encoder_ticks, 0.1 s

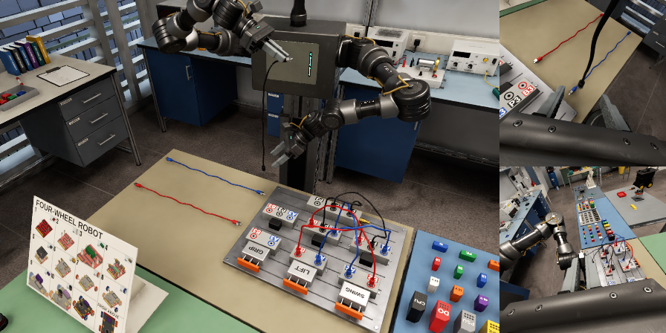R joints 108 20 -59 100 -61 15 108, 487 69 564, 12 86 -50, 99 -14 0, 11. L joints 91 35 -111 126 -27 -23 -83, 459 38 159, 26 -66 -71, -93 -37 0, 64. Torso joints 816. Base. Camera 1432 354 940, -72 -31 -62, -37 93 -4
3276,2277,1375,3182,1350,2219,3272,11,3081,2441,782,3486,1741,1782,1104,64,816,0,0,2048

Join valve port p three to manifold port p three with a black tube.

3276,2277,1375,3181,1349,2219,3271,0,3072,2432,783,3472,1745,1781,1098,49,816,0,0,2048
